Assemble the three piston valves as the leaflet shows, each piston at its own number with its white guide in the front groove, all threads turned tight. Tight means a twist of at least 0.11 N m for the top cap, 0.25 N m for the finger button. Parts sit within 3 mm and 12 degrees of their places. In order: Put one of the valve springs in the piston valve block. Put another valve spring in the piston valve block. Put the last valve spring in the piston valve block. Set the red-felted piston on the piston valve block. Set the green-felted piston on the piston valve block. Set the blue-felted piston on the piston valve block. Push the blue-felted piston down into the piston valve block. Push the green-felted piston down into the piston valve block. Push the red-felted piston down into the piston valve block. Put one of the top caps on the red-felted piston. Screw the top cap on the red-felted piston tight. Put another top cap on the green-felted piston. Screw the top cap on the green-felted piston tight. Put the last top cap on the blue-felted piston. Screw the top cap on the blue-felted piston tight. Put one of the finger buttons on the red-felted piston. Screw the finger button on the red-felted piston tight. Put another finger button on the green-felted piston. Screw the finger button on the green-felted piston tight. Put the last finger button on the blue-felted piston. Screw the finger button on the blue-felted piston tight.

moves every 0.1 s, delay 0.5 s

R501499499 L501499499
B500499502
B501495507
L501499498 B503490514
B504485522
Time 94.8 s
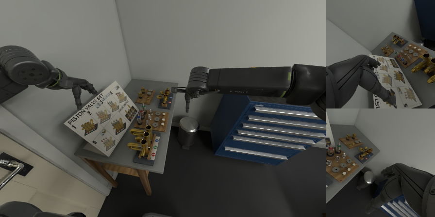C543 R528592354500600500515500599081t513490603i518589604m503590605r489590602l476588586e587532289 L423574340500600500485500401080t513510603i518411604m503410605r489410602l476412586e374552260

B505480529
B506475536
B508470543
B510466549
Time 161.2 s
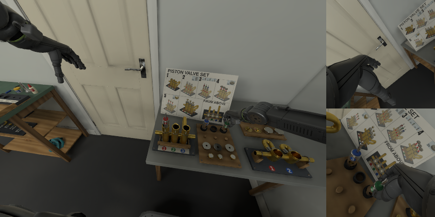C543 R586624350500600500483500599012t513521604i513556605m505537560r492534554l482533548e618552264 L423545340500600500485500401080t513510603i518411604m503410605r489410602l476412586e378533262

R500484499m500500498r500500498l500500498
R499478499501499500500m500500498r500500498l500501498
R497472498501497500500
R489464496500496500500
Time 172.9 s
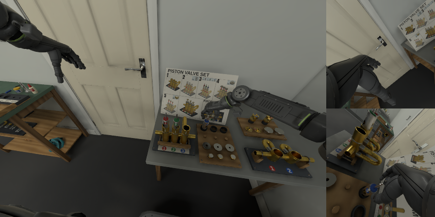C543 R560617354500600500409500542027t512512604i512567605m505536562r491534555l482533550e607561278 L423545340500600500485500401080t513510603i518411604m503410605r489410602l476412586e378533262

R499511496500499500500t499494501i499505501m500500501r500500501l500500501
R498508495
R498505494500499500500t500493501i499507501
Rt500497500i500503500
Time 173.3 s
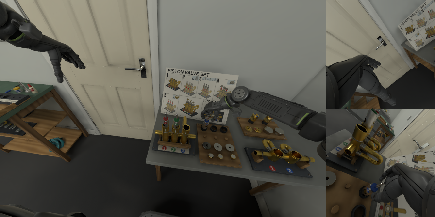C543 R560620355500600500409500540015t513520604i513559604m505536561r491534555l482533549e606562279 L423545340500600500485500401080t513510603i518411604m503410605r489410602l476412586e378532262

hold
Ri500499500
hold
hold
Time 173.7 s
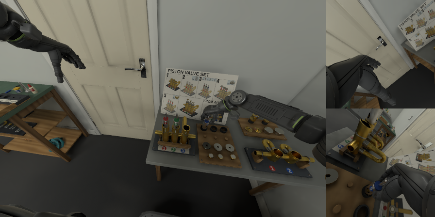C543 R560624354500600500408500539020t512516604i513562605m505536562r491534556l482533550e606564279 L423545340500600500485500401080t513510603i518411604m503410605r489410602l476412586e378533262

Rt500505500i500495500
Ri500495500
Ri500495500
Rt500504500i500495500
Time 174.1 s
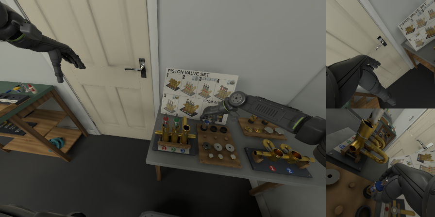C543 R559624353500600500408500539022t512515604i513564605m505536562r491534556l482533550e606564279 L423545340500600500485500401080t513510603i518411604m503410605r489410602l476412586e378533262

Ri500495500
Rt500501500i500499500
Rt501507499i501492498r500500499l500500499
Rt501515496i502485495m500500498r500500497l500500498
Rt502521494i503479493m500500497l501500498
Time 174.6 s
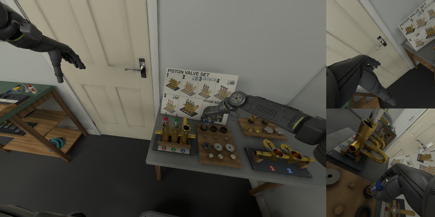C543 R559624353500600500408500539015t512519604i513558606m505536562r491534556l482533550e606564279 L423545340500600500485500401080t513510603i518411604m503410605r489410602l476412586e378533262

Rl501500498
Rt502521494i504480493m500500497r500500498l501501498
Rt502521493r500500498
R501498499i503480493m500500497r500500498l500500498
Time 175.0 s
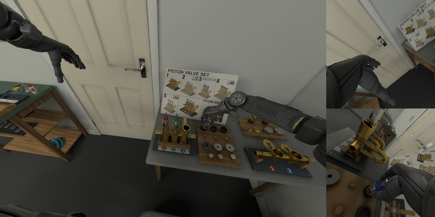C543 R559624353500600500408500539013t513521604i513556605m505536562r491534555l482533549e606564279 L423545340500600500485500401080t513510603i518411604m503410605r489410602l476412586e378533262

R501495499
R501490499m500500497r500500498l500500498
R500486498
R500480498500502500500
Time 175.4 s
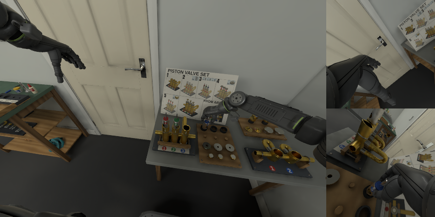C543 R559624353500600500408500539012t512521604i515556605m505536558r492534552l482534547e606564279 L423545340500600500485500401080t513510603i518411604m503410605r489410602l476412586e378533262

R499474498500504500500t503520494m500501498r500501498l500501498
R495464496500508500500e507478494
R489453492500513500500e509469490
R480446485500516500500
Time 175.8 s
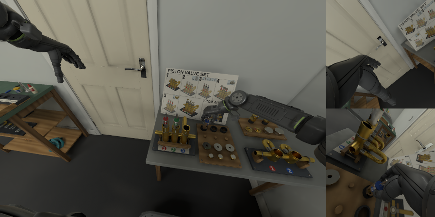C543 R559622353500600500408500539012t512522604i513556605m505536555r492534550l482534545e607563278 L423545340500600500485500401080t513510603i518411604m503410605r489410602l476412586e378533262

R472444479500518500500r500501499
R463447474500518500500
R458452470500518501500
R454459468500518501500
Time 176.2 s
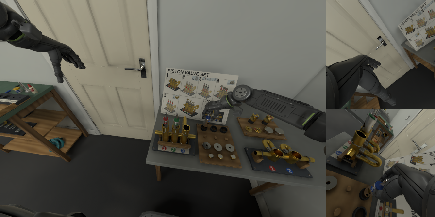C543 R558611352500600500411500546013t513521604i513556605m505537553r492535548l482535543e609556276 L423545339500600500485500401080t513510603i518411604m503410605r489410602l476412586e378532262

R452465467500518501500e490463500
R455474468500519501500
R460482471500519501500
R469495477499517501500
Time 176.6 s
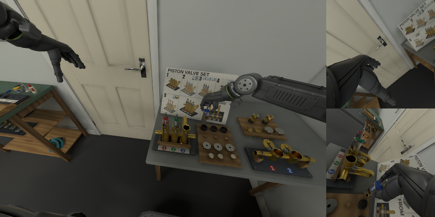C543 R547593345501600500423500564013t513521604i513556605m505537553r492536547l482535543e611543273 L423544340500600500485500401080t513510603i518411604m503410605r489410602l476412586e378532262

R480507485499514501500
R490515492499510501500
R497517496
R499514497
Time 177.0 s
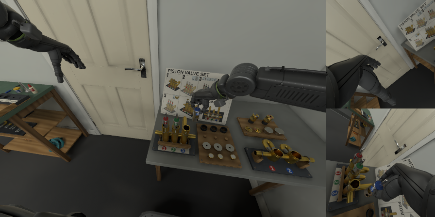C543 R532584334500600501438500579013t513521604i512556605m505537553r492536547l482535543e608532273 L423545340500600500485500401080t513510603i518411604m503410605r489410602l476412586e378533262

R500508498500500500500
hold
hold
hold
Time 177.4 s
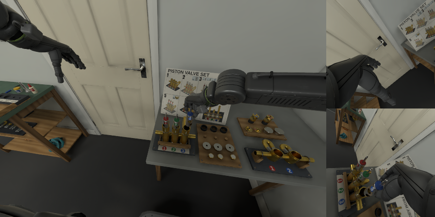C543 R526587331500600500449500586013t513521604i512556605m505537553r492536547l482535543e604531275 L423545340500600500485500401080t513510603i518411604m503410605r489410602l476412586e378532262

hold
R500500499500501502500t502528489i505473488
R499500499499503503500t502529488i505471487
R500500500499504504500t503531487i506470486
R502500500499504504500t503531487
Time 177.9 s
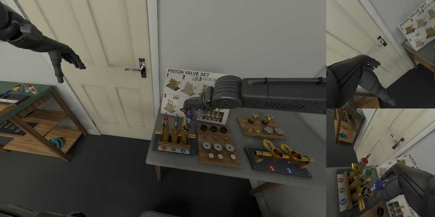C543 R526590331500600500449500586013t513521604i512556605m505537553r492536547l482535543e604532276 L423545340500600500485500401080t513510603i518411604m503410605r489410602l476412586e378533262

hold
R502501499
R501502499
R501504499
R501504499
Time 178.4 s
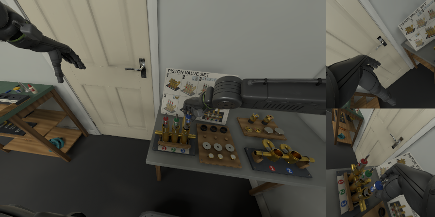C543 R526590331496600499453499588012t512522604i512556605m505537553r492536547l482535543e605533276 L423545340500600500485500401080t513510603i518411604m503410605r489410602l476412586e378533262

R501505498
R501506498
R501507498
R501507499
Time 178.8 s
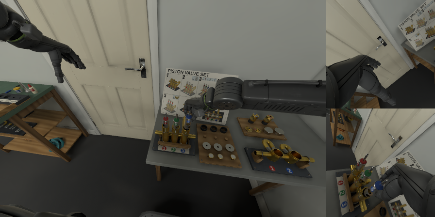C543 R526591331495600499453499588012t512522604i512556605m505537553r492536547l482535543e605534276 L423545340500600500485500401080t513510603i518411604m503410605r489410602l476412586e378533262

R500505499
R500503499e498500502
R501501499e498498501
hold
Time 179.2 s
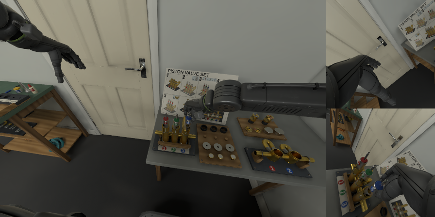C543 R526593331495600499453499588012t512522604i512556605m505537553r492536547l482535543e605535276 L423545340500600500485500401080t513510603i518411604m503410605r489410602l476412586e378533262

hold
hold
R501500499500502500500
R501501499500503500500
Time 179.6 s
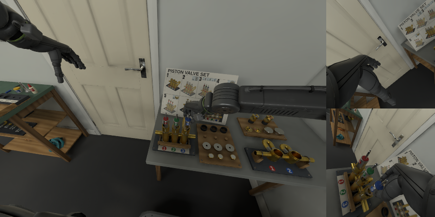C543 R526595331495600499453499588012t512522604i512556605m505537553r492536547l482535543e605535277 L423545340500600500485500401080t513510603i518411604m503410605r489410602l476412586e378533262

R500503498500503500500
R500504498
R501505498
R501506499
hold
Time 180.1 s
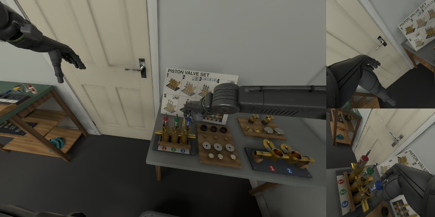C543 R526595331495600499455499589012t512522604i512556605m505537553r492536547l482535543e605535277 L423545340500600500485500401080t513510603i518411604m503410605r489410602l476412586e378533262

hold
hold
hold
hold
